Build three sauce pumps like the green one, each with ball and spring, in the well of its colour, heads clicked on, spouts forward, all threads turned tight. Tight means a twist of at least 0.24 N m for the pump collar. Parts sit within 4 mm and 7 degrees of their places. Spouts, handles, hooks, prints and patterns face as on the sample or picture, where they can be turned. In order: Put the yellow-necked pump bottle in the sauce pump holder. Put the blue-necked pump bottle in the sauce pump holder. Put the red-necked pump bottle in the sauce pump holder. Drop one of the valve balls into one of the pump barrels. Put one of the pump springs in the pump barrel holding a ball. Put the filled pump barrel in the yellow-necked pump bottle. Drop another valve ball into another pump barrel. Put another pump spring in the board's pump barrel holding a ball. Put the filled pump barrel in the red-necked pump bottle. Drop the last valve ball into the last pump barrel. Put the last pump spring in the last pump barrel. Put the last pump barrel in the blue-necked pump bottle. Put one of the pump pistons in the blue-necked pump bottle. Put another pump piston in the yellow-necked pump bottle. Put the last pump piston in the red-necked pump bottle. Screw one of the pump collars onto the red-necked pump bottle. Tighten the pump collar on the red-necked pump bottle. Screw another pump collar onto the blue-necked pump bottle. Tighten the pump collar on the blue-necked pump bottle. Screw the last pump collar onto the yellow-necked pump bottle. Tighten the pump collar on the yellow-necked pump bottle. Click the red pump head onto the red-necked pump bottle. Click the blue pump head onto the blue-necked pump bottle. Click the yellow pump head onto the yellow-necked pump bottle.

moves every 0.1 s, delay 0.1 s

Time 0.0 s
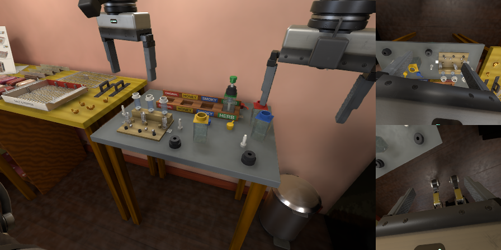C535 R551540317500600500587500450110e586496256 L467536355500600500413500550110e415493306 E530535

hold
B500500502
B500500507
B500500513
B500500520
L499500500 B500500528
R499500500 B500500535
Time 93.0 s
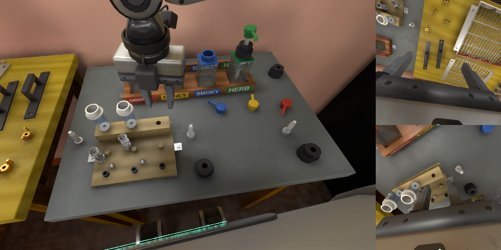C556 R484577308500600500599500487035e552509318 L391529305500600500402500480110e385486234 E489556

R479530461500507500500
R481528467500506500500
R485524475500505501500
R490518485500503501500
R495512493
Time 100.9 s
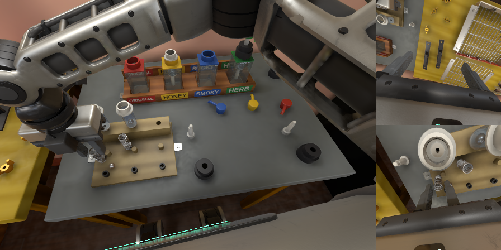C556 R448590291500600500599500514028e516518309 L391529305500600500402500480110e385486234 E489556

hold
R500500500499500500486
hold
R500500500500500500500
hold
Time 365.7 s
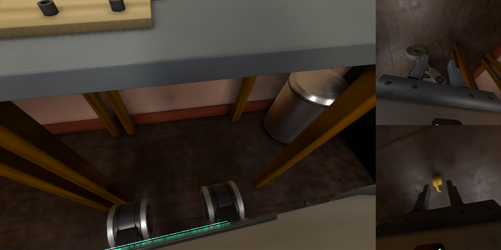C556 R613708259512599501599488505036e601585235 L370570218517598503480500598045e407521161 E489556

hold
hold
hold
Re497501498
Re494503494
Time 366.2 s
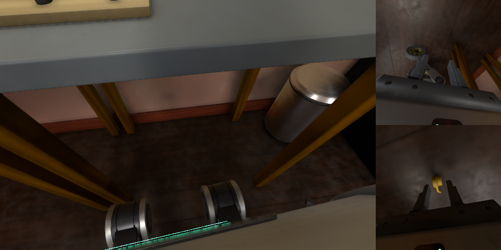C556 R613707259512599501599488505036e601585235 L370570218517598503480500598045e407521161 E489556

Re492505490
Re490505490
Re489506491
Re488506491
R500502499e488507493
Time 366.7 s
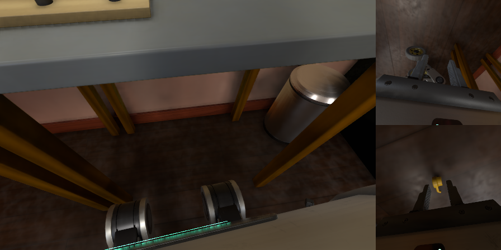C556 R613708259511599500599489505036e596587230 L370571218517598503480500598045e407521161 E489556

R499509498e489508503
R499516496500501501500e488511514
R499520497e484514525
R502520500
R505516502
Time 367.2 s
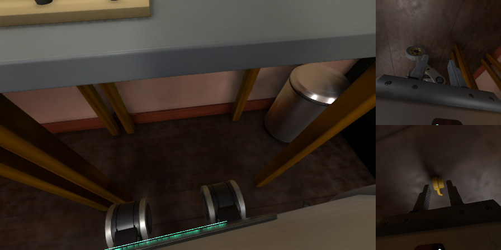C556 R613716257510599500599490504036e588594239 L370570218517598503480500598045e407521161 E489556

R503510500e479511542
R498505498e486505526
Re494502510
hold
hold
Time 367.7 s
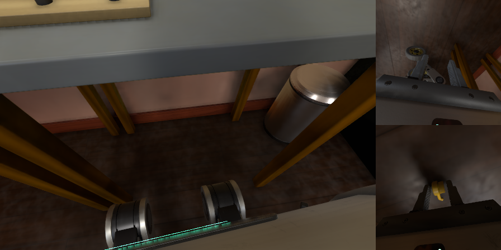C556 R613718257511599501599489504036e582596251 L370570218517598503480500598045e407521161 E489556

R500500499500500500482
hold
hold
hold
R500500500500500500493
R500500500500500500504
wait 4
R500499500 L500499500
R500497500e500497501 L500496500
R500493500e500493501 L500493500e500493500
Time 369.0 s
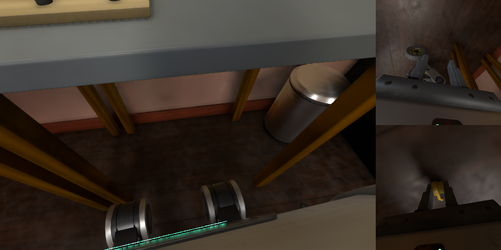C556 R613718257511599501599489504023e582596251 L370570218517598503480500598045e407521161 E489556

R500489501e500489501 L500489500e500489500
R500484500e500484500 L500485500e500485500
R500481500e500481500 L500482500e500481500
R500478500e501479498 L500479500e500479500
R500475500e504477492 L500476500e500477500
